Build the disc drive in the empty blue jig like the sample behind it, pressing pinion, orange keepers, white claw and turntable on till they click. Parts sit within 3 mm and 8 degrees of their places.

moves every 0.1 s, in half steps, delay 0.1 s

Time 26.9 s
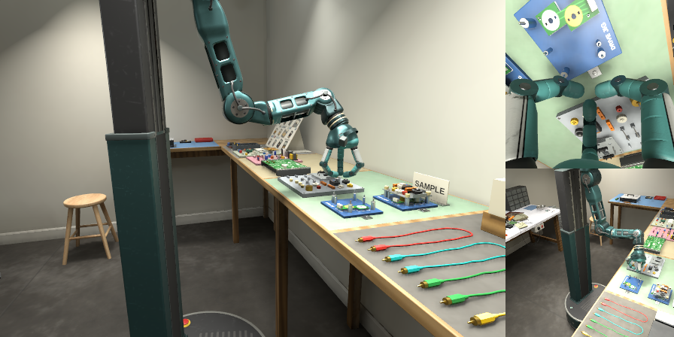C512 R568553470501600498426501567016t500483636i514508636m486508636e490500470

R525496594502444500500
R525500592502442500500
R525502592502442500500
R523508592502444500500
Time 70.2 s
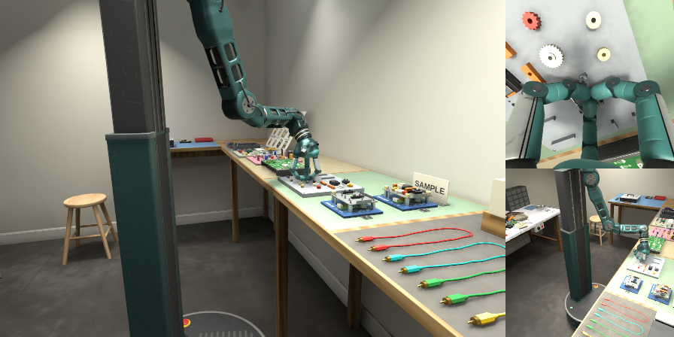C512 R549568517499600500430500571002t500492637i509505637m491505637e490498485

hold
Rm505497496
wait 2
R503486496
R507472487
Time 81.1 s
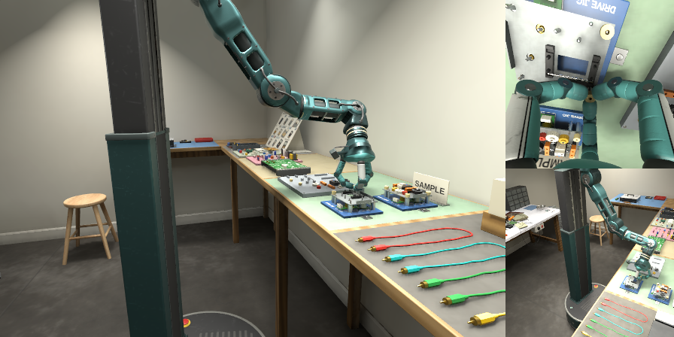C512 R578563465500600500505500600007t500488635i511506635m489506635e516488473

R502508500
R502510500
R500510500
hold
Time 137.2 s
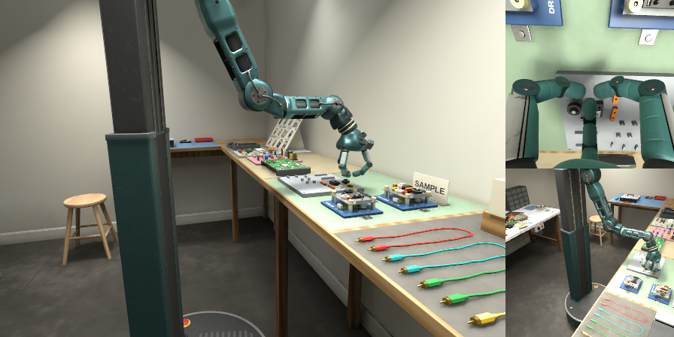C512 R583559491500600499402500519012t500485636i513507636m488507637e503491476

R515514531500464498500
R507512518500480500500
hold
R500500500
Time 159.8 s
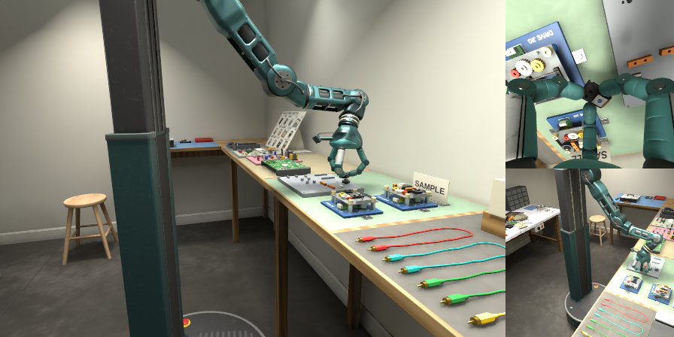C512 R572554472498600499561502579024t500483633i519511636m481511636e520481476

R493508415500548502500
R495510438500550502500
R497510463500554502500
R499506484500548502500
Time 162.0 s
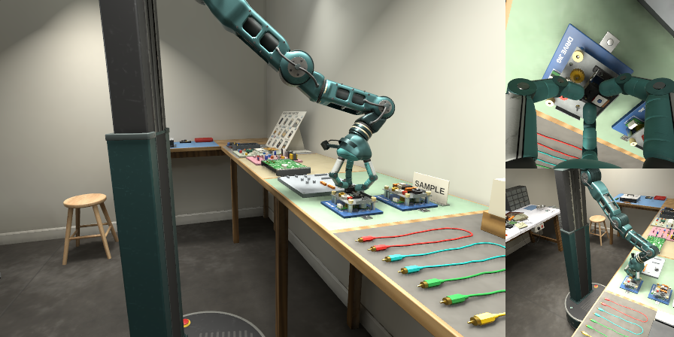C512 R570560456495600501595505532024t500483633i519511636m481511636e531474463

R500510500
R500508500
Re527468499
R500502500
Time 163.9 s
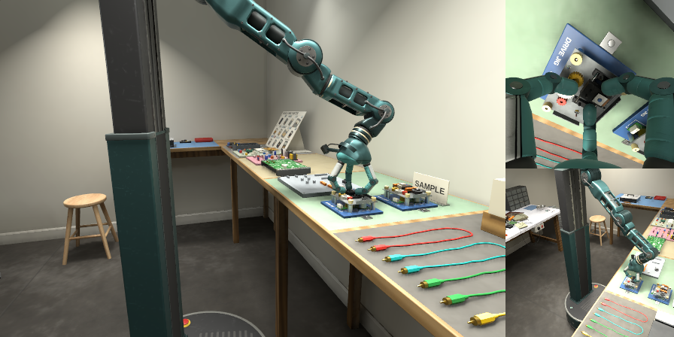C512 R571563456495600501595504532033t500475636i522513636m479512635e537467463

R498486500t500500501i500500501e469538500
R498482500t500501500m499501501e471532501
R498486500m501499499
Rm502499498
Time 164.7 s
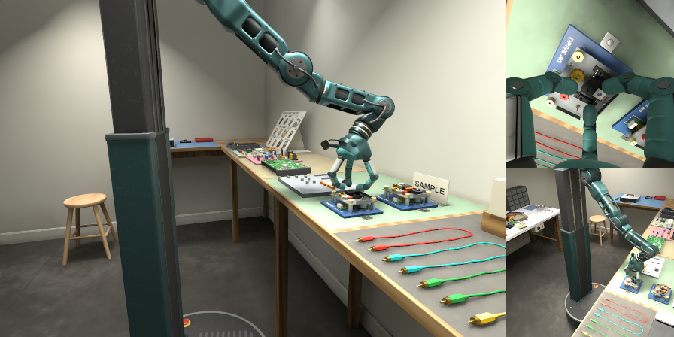C512 R571559456495600501595504532035t500474637i522513637m477513636e530475463

R500498500500474500500t500505499i495497499m504498500
R498498502500466500500t500504500i495497500m504498500
R500498502500462500500t500504500i496498500m504498500
R499494508500456500500t500503500i497498500m504498500
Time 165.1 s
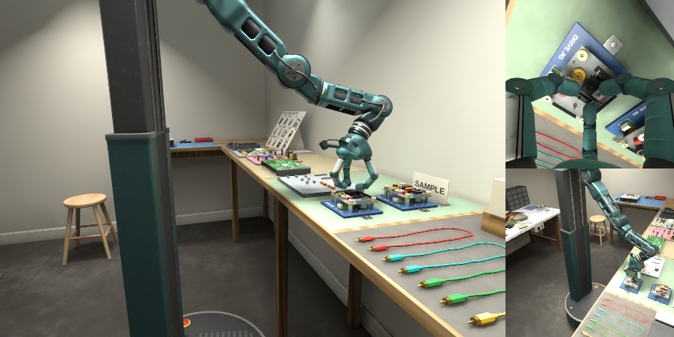C512 R571559456495600501589504545027t500478636i518511636m480511636e529477465

R499492516500450500500t500503500
R494490531498446500500t500500499i497498498m502499498
R493490548498446498500t500501500i499500500m501499500
R490492563500448498500t500501499i498499499m502499499
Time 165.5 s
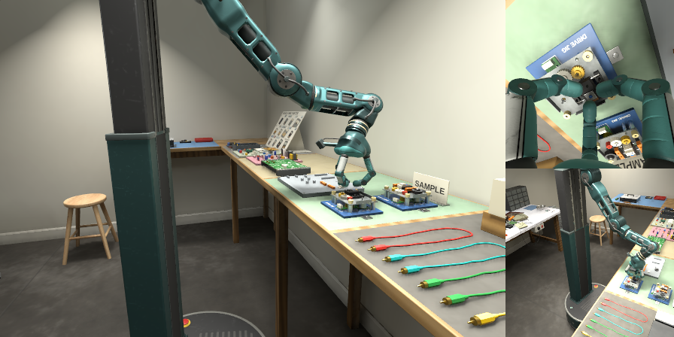C512 R570558459495600499569504572020t500481636i515509636m484509636e522482469

R491494572502446498500t500504499i495497498m505497498
R491496572502446498500t500501500i499500500m501500500
R492498566500444498500t500500501i502501501m499501501
R492500555500446498500
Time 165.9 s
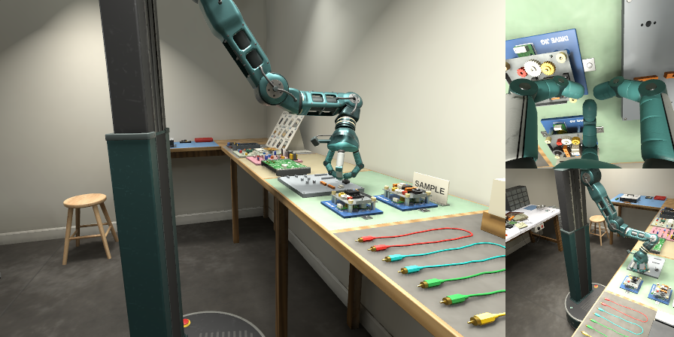C512 R568556473497600498537503593013t500484635i512507635m487507634e513488476

R493500550502446498500t500499501
R493500548502444498500
R493502546502444498500
R494502544502444500500
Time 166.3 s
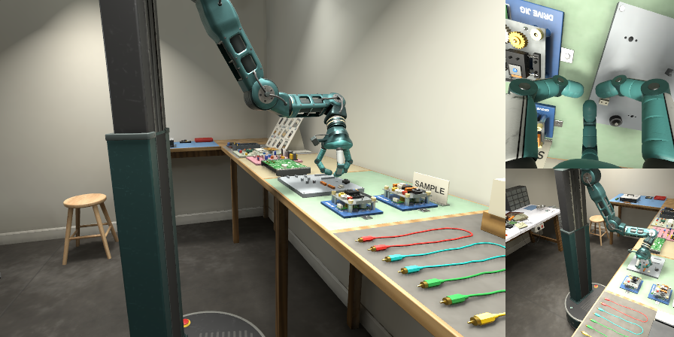C512 R567556484499600497498503600018t500482636i515509636m485509636e506491479

R496502542502446500500
R494504542502446498500
R494504544502444498500
R494506544502444500500
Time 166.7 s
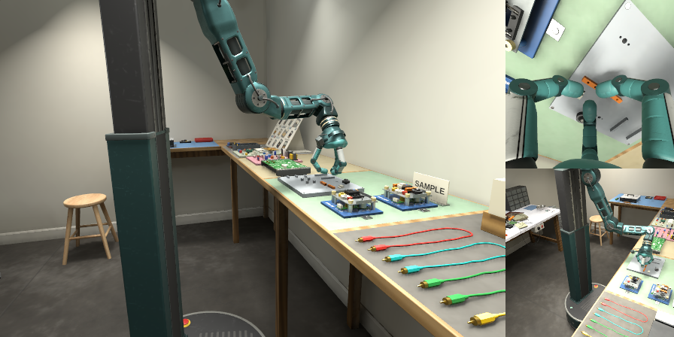C512 R566557493500600498460501592018t500482637i515509636m485509636e500493481

R496506542502446500500
R494508542502446500500
R494508542502444498500
R494510542502444498500
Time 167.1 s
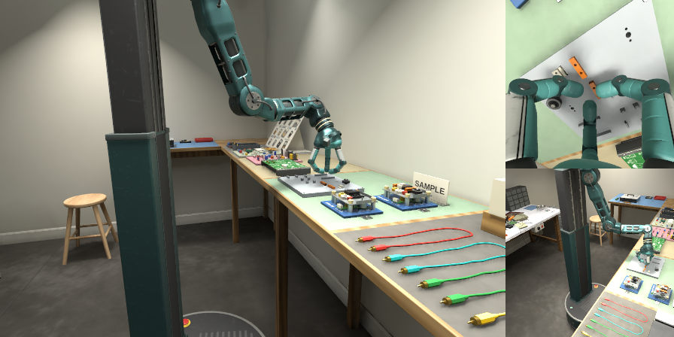C512 R565558501500600499428501569018t500482637i515509636m485509636e495495481

R493514539502446500500
R496518534502456500500
R498522524502470500500
R498516512502484500500
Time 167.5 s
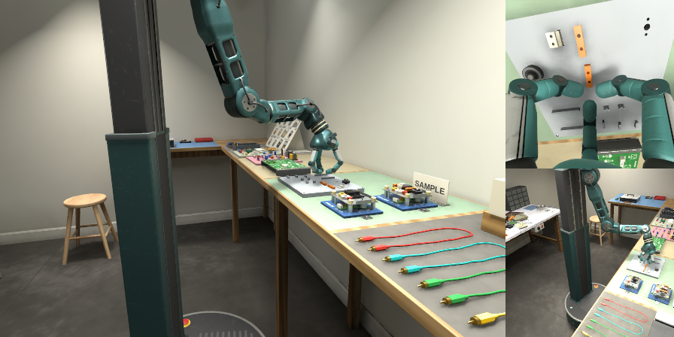C512 R564561509500600500408500538018t500482637i515509636m485509636e492496481

hold
R500500500
hold
R500502500
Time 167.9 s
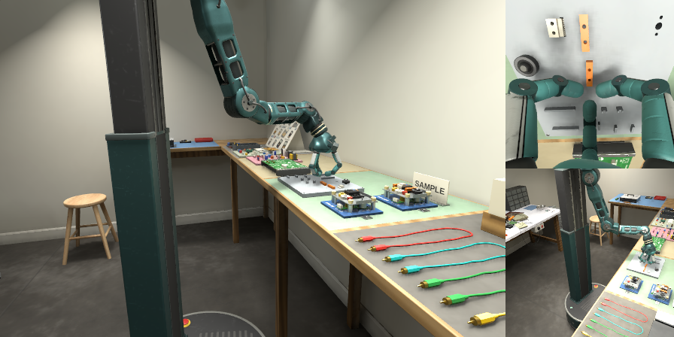C512 R563563511500600500405500531018t500482637i515509636m485509636e492496480

R500516500
R500528500498500500500
R500532500
R500526500
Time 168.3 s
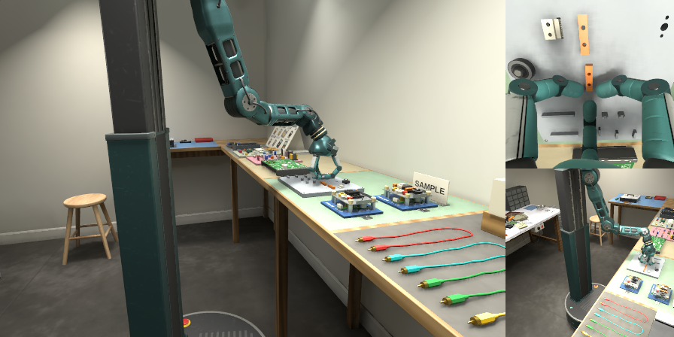C512 R563566511500600500405500532018t500482637i515509636m485509636e492496481

R500516500
hold
hold
hold
Rt500505500i496498501m504498501
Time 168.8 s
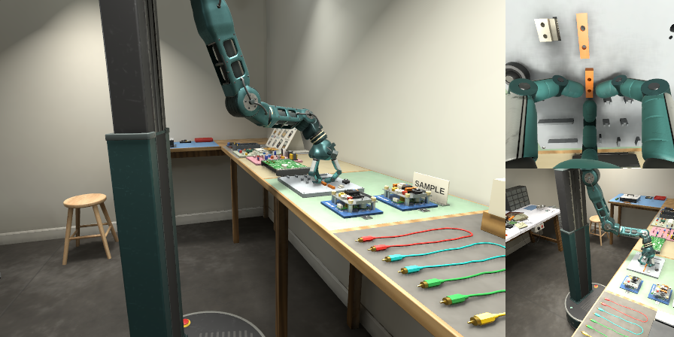C512 R563569511500600500405500532018t500482637i515509636m485509636e493496481

hold
Rt500505500i496498500m504498500
Rt500505500i495497500m505497500
Rt500499500i499500500m505497500
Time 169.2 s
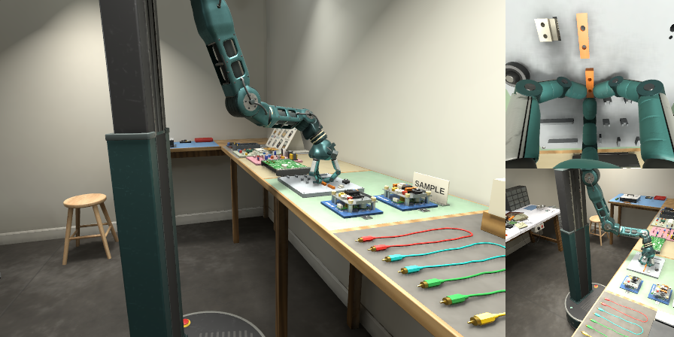C512 R563569511500600500405500532010t500487637i512507637m489507637e493496481

R500500500t500499499
Rt500503498i496498497m502499498
Rt500505497i494497495m503499496
Rt500504498i495497496m501499497
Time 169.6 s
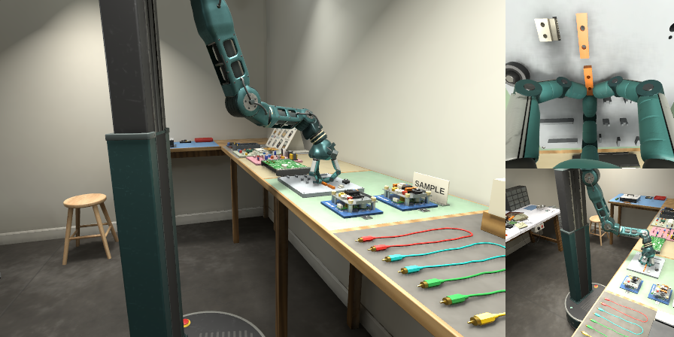C512 R563569511500600500405500532007t500487637i512507637m492504636e493496481

hold
Rt500505498i494497496
Rt500505497
Rm501499499
R500492498500502500500
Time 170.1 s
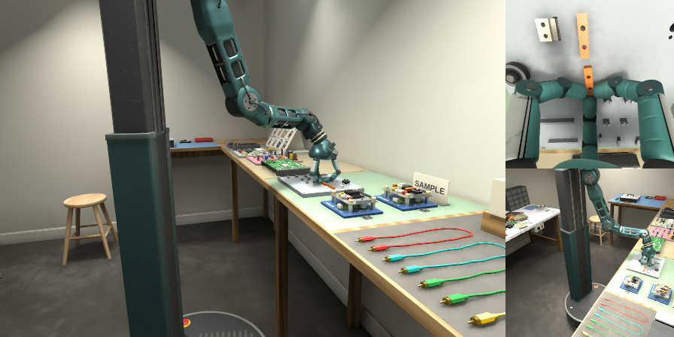C512 R563569511500600500405500532007t500487637i512507637m492504635e493496481

R501476494500504500500
R506462481500516500500
R510456459500532500500
R515460442500546500500m501500500
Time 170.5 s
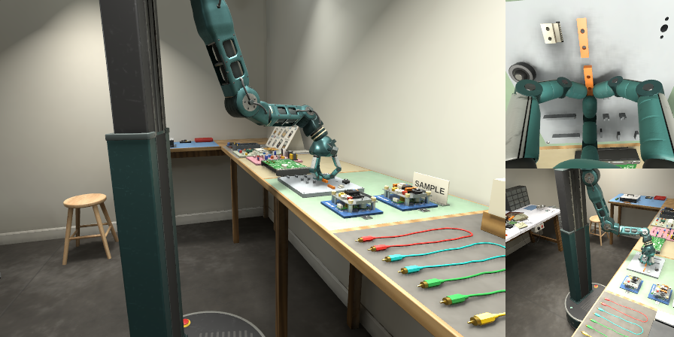C512 R564565509500600500407500536007t500487637i512507637m492504635e493496481

R517470432500552500500
R519478430500554500500i493496495
R520484428498554500500t500506496
R519486430498554500500m501500500
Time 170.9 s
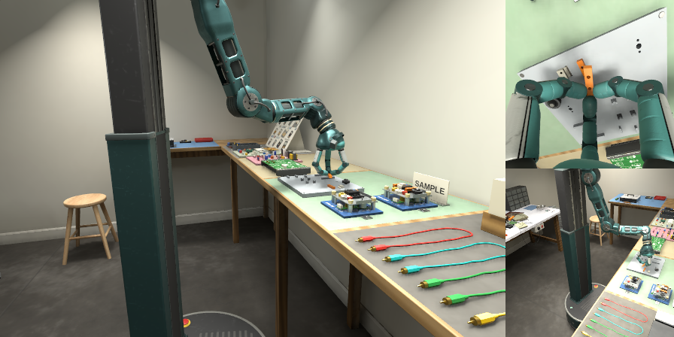C512 R567558497500600500425500566007t500487637i512507637m492504635e495496478

R517490430498554500500m501500500
R517492430498554500500i492496494m501500500
R517496430498554500500
R517496430498554500500t500506495
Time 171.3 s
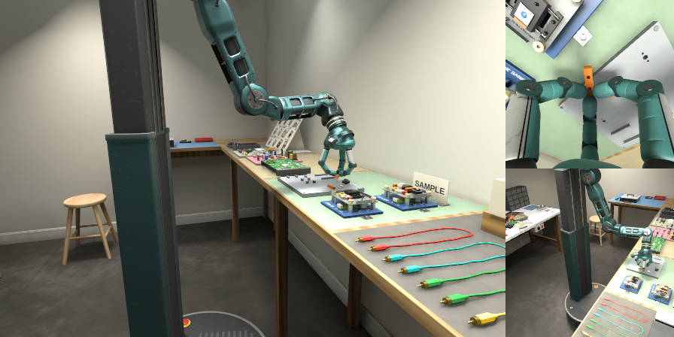C512 R571556482501600500455501589007t500487637i512507637m492504635e500494476

R517498430498554500500m502500500
R517500430500554502500t500507495i492496494m502500500
R517502430500554502500m502500499
R519504430498554500500
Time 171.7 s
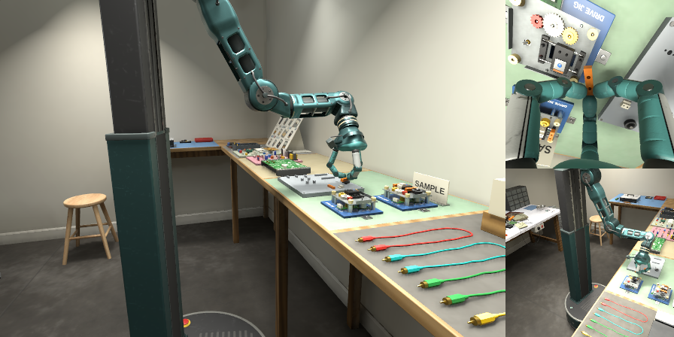C512 R574556468500600499492501600007t500487637i512507637m492504636e508491473

R517508432498554500500
R515512442498546500500
R510516457500532500500
R504516476500518500500
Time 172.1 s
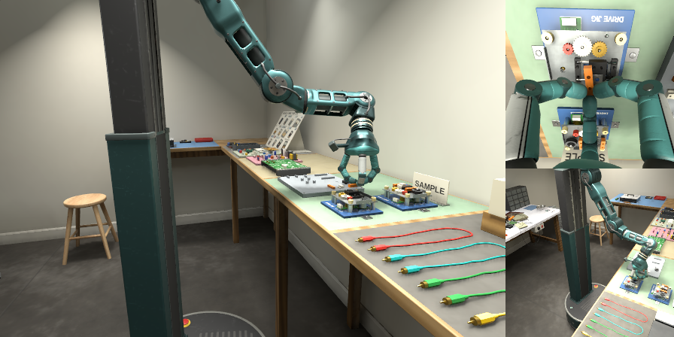C512 R578557454500600498528502596007t500487637i512507637m492504636e519485468

hold
hold
hold
R500500500
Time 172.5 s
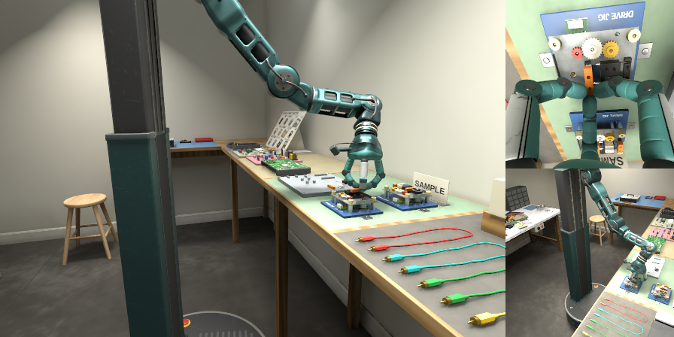C512 R578559451500600499536502593007t500487637i512507637m492504636e522483467

Ri491496493m502500499
R502504498499498496500
R504508501498498491500
R502510502498498491500
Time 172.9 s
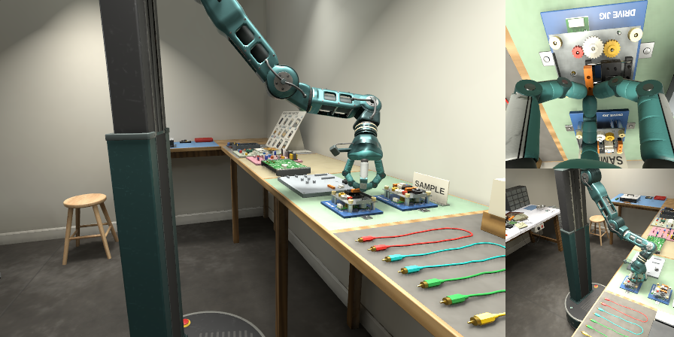C512 R579560451501600498535501594007t500487637i512507637m492504636e521483467

R500508502
R500506500
R500506498
R500508498
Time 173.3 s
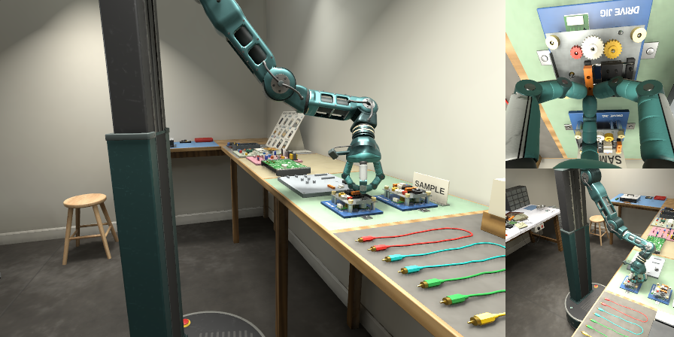C512 R579561451504600497535501594007t500487637i512507637m492504636e519484467

R500510500
R498510500
Ri492496495m503498497
hold
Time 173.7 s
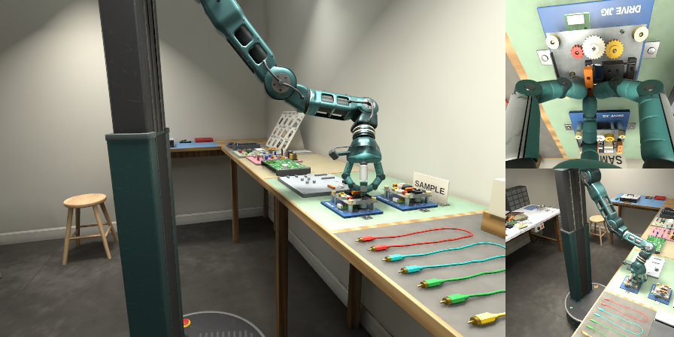C512 R579561451505600497535501594007t500487637i512507636m492504636e520484467

hold
R498500502
R498492502
R498492500
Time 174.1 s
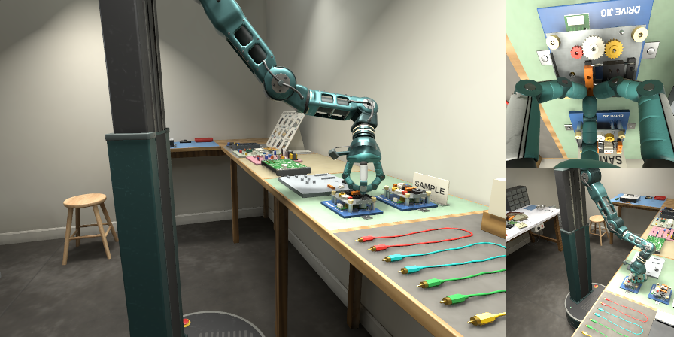C512 R579561451504600497535501594007t500487637i512507637m493504635e520484467

R500494500t500506496i492496496m502499499
hold
R500498500t500505497i493497496m501500500
Ri493497495
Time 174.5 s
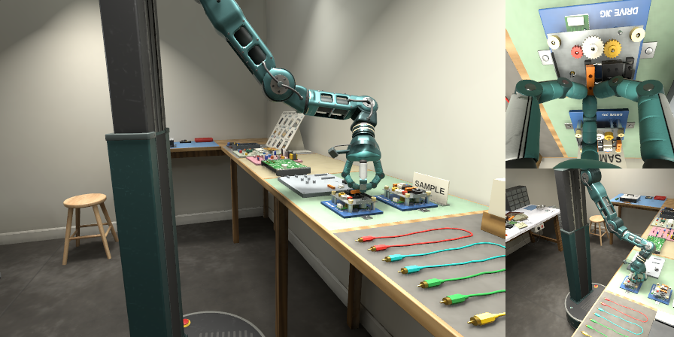C512 R579560451504600497535501594006t500487637i512507638m493504635e519485467

R502500498499500504500i493497495
R502500498498498510500i493497494m500500499
R504498499498498512500
R502500498498498510500
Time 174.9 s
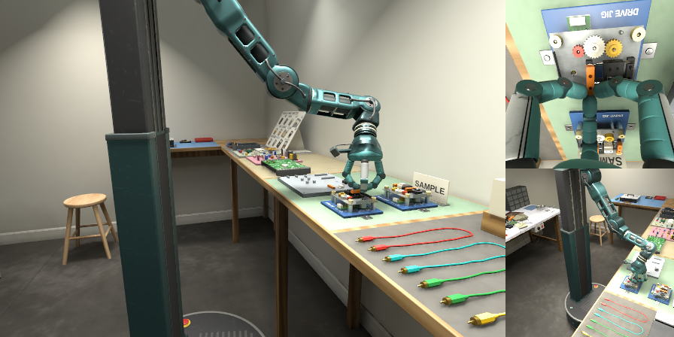C512 R579560451500600496534503594006t500488637i512507637m493504635e521483467

R500502500499498506500i493497496m502499499
R498504500i493497496
R498506500t500505496i492497495m501499499
R500506500i492496495
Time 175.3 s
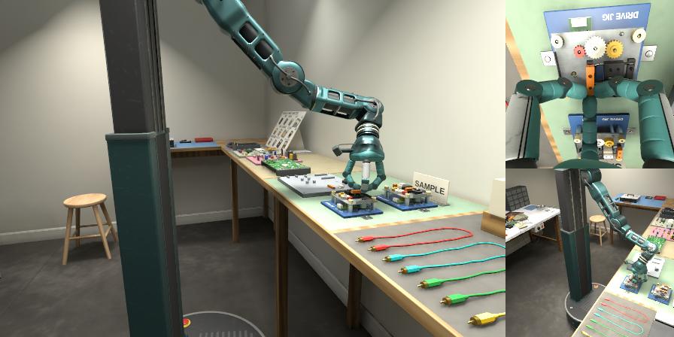C512 R579561451497600496533505594006t500488637i512507637m493504635e525480468

R500508500i492497495m501500499
R502506500i493497496
R502504500
R500504500i492497495
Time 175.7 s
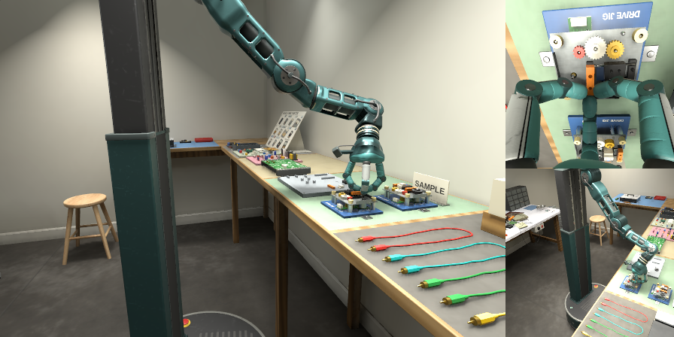C512 R579562451497600496533505594006t500487637i512507637m493504634e526479468

Ri492497495m502499499
Rt500506496i491496494m503499498
Ri491496494
R500494500i491496495m503499498
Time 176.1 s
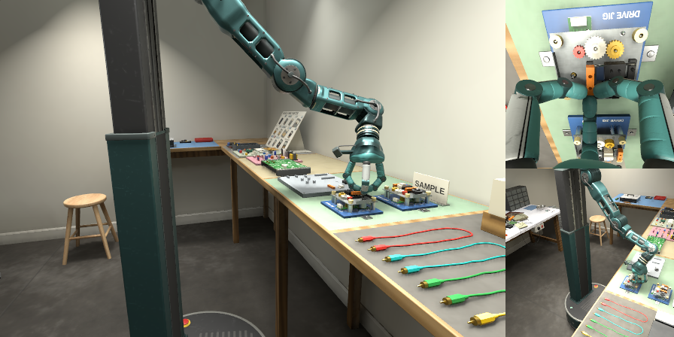C512 R579562451497600496533505594006t500487637i512507637m493504634e526479468

R500486500i491496495m503499498
R498488500i491496494m503499498
Rt500504497i493497496m501500500
Ri493497496m501500500
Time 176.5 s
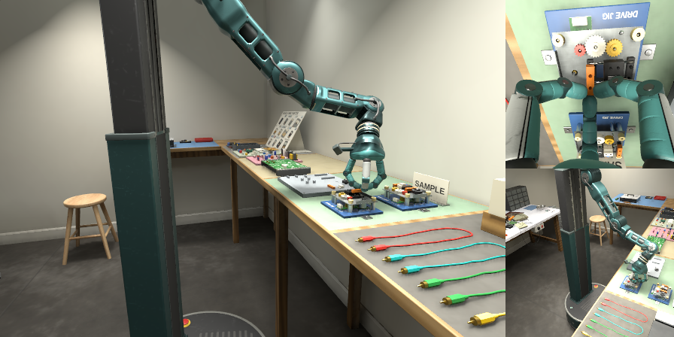C512 R579560451497600496533505594006t500487637i512507638m493504634e525480468

Ri493497496
R502500500i492497495m501500499
R502500500502498498500i492497495m501500499
R502502500505494495500i492497495m502500499
